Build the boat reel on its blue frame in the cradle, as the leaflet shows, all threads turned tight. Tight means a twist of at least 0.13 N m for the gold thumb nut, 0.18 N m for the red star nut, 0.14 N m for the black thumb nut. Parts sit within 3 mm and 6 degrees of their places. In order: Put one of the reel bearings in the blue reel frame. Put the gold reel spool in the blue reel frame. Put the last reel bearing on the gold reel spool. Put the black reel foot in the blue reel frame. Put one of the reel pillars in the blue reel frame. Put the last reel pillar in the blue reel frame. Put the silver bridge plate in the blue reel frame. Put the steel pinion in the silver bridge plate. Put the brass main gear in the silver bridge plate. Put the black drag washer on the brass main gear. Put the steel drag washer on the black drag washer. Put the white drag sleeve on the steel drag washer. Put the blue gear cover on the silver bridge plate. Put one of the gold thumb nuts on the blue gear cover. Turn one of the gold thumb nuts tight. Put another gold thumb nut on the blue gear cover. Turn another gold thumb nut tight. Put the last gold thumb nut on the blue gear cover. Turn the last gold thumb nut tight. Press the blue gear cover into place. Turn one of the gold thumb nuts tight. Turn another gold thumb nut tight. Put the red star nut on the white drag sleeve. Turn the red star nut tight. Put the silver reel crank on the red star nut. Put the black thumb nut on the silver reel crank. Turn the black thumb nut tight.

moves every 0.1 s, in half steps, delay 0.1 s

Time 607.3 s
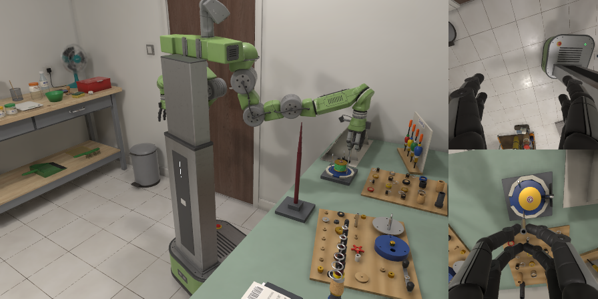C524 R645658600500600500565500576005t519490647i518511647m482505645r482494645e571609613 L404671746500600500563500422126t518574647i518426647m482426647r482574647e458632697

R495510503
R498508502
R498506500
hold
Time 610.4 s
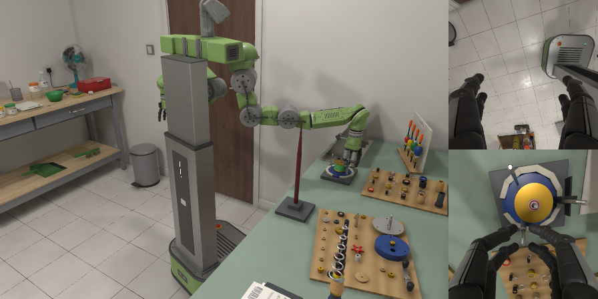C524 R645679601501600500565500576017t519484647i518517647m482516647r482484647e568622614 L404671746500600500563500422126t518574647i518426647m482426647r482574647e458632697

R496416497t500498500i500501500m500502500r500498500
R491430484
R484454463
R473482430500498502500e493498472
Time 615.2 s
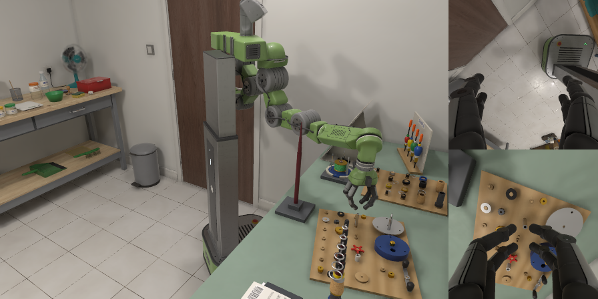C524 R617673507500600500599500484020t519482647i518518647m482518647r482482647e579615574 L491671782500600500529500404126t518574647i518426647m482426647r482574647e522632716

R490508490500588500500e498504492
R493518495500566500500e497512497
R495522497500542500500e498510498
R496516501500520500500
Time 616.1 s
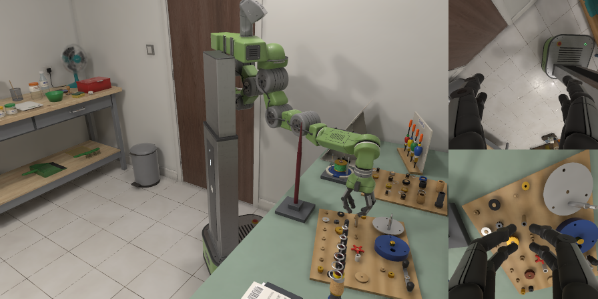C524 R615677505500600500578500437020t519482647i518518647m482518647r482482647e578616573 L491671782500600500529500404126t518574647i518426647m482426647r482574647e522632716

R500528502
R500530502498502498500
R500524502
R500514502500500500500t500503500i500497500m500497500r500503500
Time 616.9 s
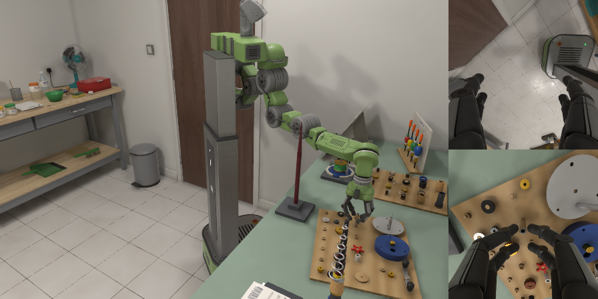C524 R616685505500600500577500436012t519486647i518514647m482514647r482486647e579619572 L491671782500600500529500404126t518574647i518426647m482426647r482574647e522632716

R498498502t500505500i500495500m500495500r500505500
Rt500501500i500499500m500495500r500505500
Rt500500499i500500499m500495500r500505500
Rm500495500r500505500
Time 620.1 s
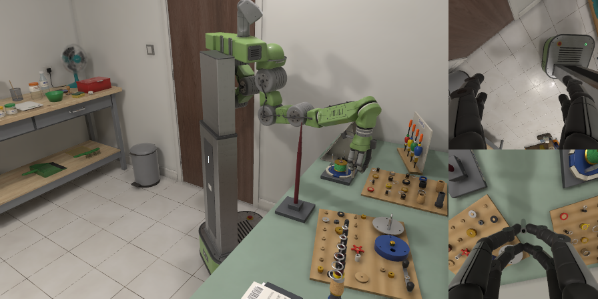C524 R630656552500600500573500568005t519490647i518511647m482506645r482494646e579614607 L473670789499600500539501408126t518574647i518426647m482426647r482574647e511632729

B488558568
B489553561
B491543551
B494531537
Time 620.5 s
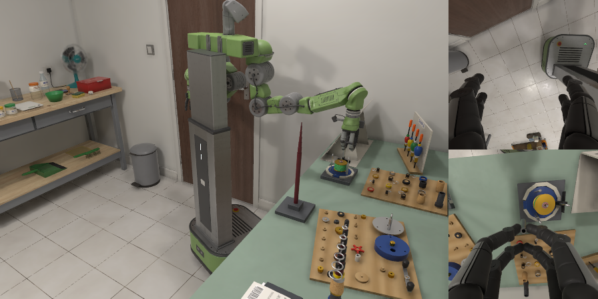C524 R636654599500600499558500581005t519490647i518511647m482506645r482494646e577615641 L437672801500600499556499417126t518574647i518426647m482426647r482574647e487632747

B497516520
hold
hold
hold
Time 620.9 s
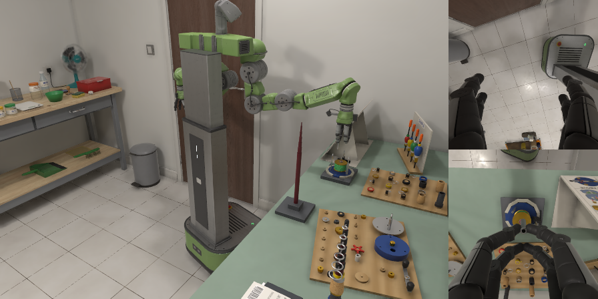C524 R636654614500600500553500585005t519490647i518511647m482506645r482494646e574615653 L423671802500600500562500421126t518574647i518426647m482426647r482574647e477632752

hold
hold
hold
hold
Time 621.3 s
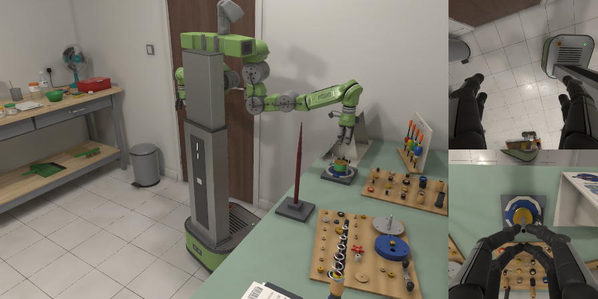C524 R637655613500600500553500585005t519490647i518511647m482506645r482494646e574615653 L424671802500600500562500421126t518574647i518426647m482426647r482574647e477632752

hold
hold
R496490499500514500500
R490482500500532500500
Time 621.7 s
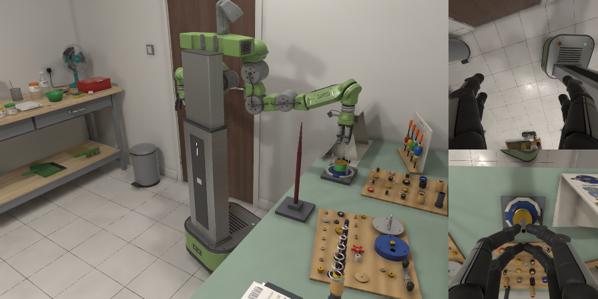C524 R637655613500600500553500585005t519490647i518511647m482506645r482494646e574614653 L424671802500600500562500421126t518574647i518426647m482426647r482574647e477632752

R480482501500562500500e487486504
R472490500500586500500e483498503
R468496497500604500500e481508503
R468500497500612500500e481510503
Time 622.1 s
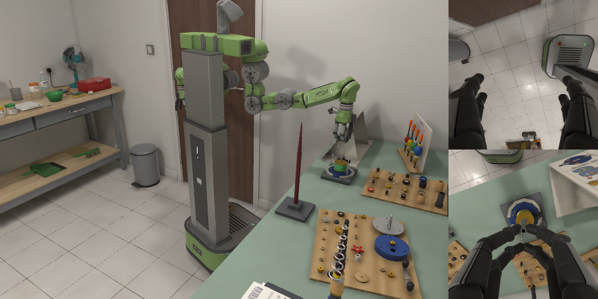C524 R633652613500600500587500550005t519490647i518511647m482506645r482494646e571613654 L424671802500600500562500421126t518574647i518426647m482426647r482574647e477632752

R468502497500616500500e481514503 Le500498500
R468504497502616500500e481514503
R466510497502616500500e481516505
R466516497500616500500e479520505 Le500500500
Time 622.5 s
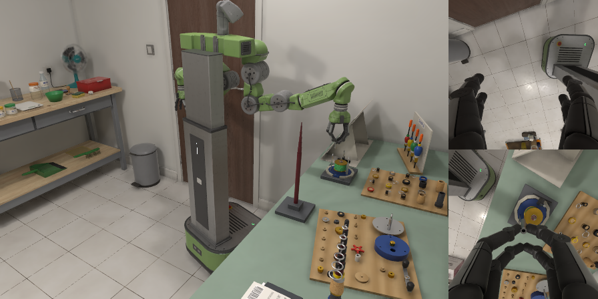C524 R627653612500600500595500470005t519490647i518511647m482506645r482494646e566616655 L424671802500600500562500421126t518574647i518426647m482426647r482574647e477632752

R468514497500610502500e481518505
R472510498500600502500e483512505
R478504499500576500500e487508504
R486502500500550500500e491506503
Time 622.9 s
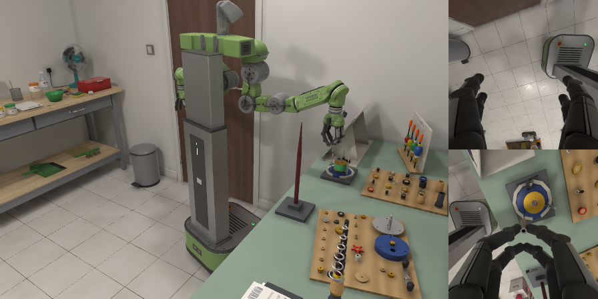C524 R621656612500600500555500417005t519490647i518511647m482506645r482494646e564619656 L424671802500600500562500421126t518574647i518426647m482426647r482574647e477632752

R494504501500524500500e496508501 Le500498500
R498506502
hold
hold
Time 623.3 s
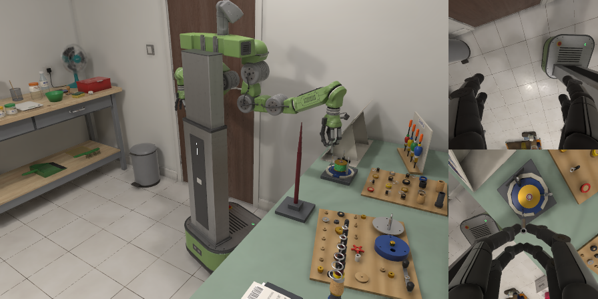C524 R619657612500600500535500406005t519490647i518511647m482506645r482494646e562621656 L424671802500600500562500421126t518574647i518426647m482426647r482574647e477632752

hold
R507502505
R513506508
R511510506
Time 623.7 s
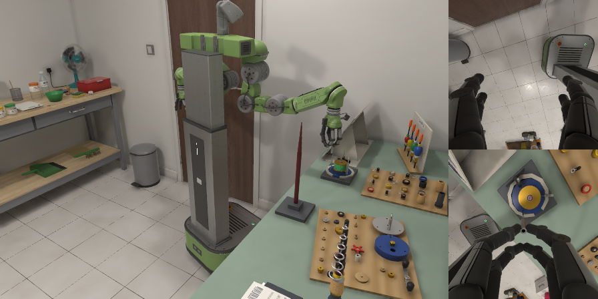C524 R621658612500600500535500406005t519490647i518511647m482506645r482494646e563621656 L424671802500600500562500421126t518574647i518426647m482426647r482574647e477632752

R504510501
R500508500
R498506502
R498504502
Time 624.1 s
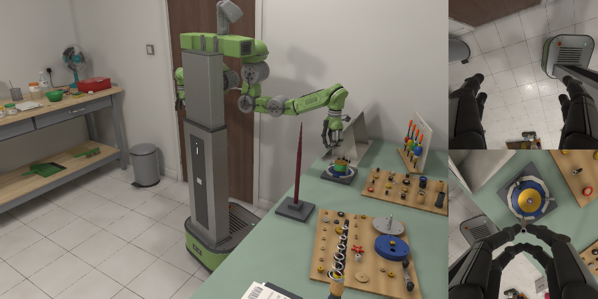C524 R622660613500600500535500406005t519490647i518511647m482506645r482494646e563622656 L424671802500600500562500421126t518574647i518426647m482426647r482574647e477632752

hold
R498498500
hold
R498502500
R498516502
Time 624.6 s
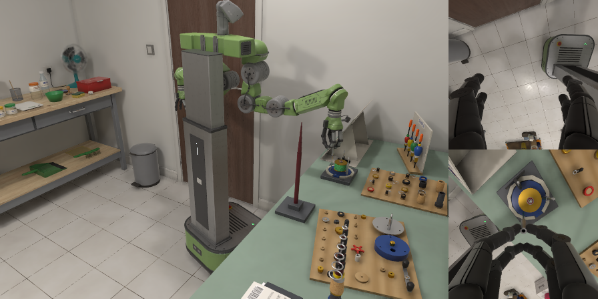C524 R621660613500600500535500406005t519490647i518511647m482506645r482494646e563623656 L424671802500600500562500421126t518574647i518426647m482426647r482574647e477632752

R498534502
R498554502
R500566500e491532507
R500574500
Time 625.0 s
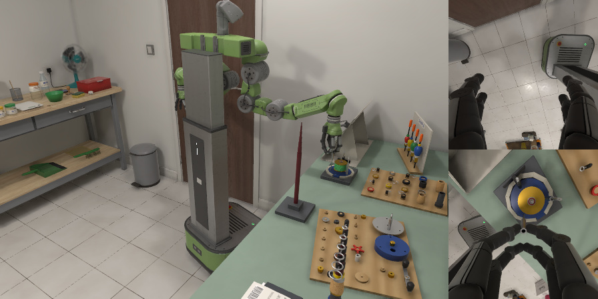C524 R621669613500600500535500406005t519490647i518512647m482506645r482494646e563627657 L424671802500600500562500421126t518574647i518426647m482426647r482574647e477632752

R498570500
R498550502500500498500
R500526502t500508496i500488495m500492496r500508496
Rt500503499i500496499m500497499r500503499
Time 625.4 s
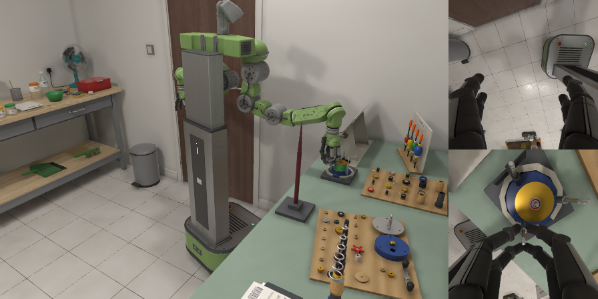C524 R621681613500600500535500406005t519490647i518512647m482506645r482494646e561634658 L424671802500600500562500421126t518574647i518426647m482426647r482574647e477632752

Rt500499500i500501500m500501500r500499500
Rt500499500m500501500r500499500
R498500500t500498500i500502500m500502500r500498500
Rt500498500i500502500m500502500r500498500
Rt500494500i500506500m500506500r500493500
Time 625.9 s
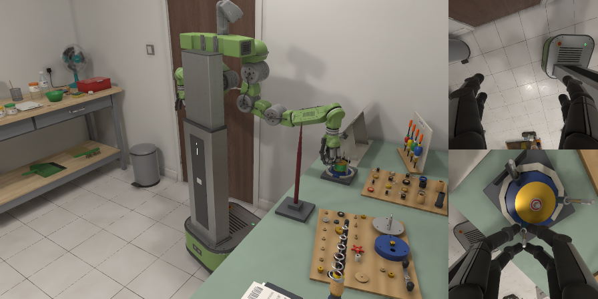C524 R621682613500600500535500406009t519488647i518513647m482508646r482493646e561634658 L424671802500600500562500421126t518574647i518426647m482426647r482574647e477632752

Ri500504499m500507500r500492500
Rt500497499i500502499
Rm500504501r500496501
Ri500499500
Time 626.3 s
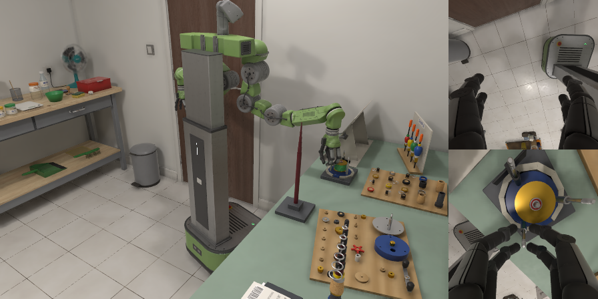C524 R621682613500600500535500406018t519483647i518517647m482514646r482486646e561634658 L424671802500600500562500421126t518574647i518426647m482426647r482574647e477632752

Rm500502501
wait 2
R500476500
R500452500
R498428502
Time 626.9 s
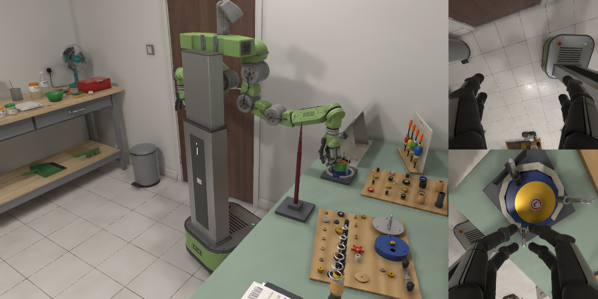C524 R621680613500600500535500406017t519484646i518517647m482516647r482484647e561634658 L424671802500600500562500421126t518574647i518426647m482426647r482574647e477632752

R498420502t500497500i500503500m500503500r500497500
R498434500500494500500t500491500i500509500m500509500r500491500
R500458500500488500500t500486500i500514500m500514500r500486500
R502478500500476502500t500483500i500517500m500517500r500482500
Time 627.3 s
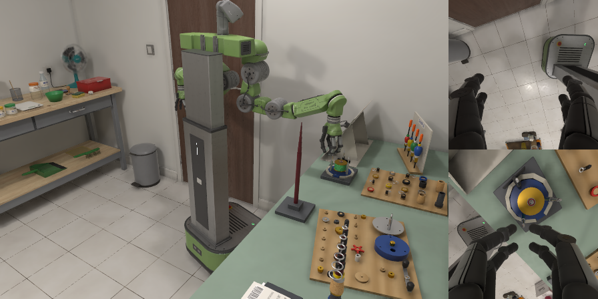C524 R621666613501600500536500407022t519481646i518519647m482519647r482481647e562625657 L424671802500600500562500421126t518574647i518426647m482426647r482574647e477632752

R504488501500464502500t500482500i500519500m500519500r500481500
R506494501500456500500t500482500i500519500m500519500r500481500
R506494501500454500500t500482500i500519500m500520500r500481500
R504494501500454500500t500482500i500519499m500519499r500481499e509508495
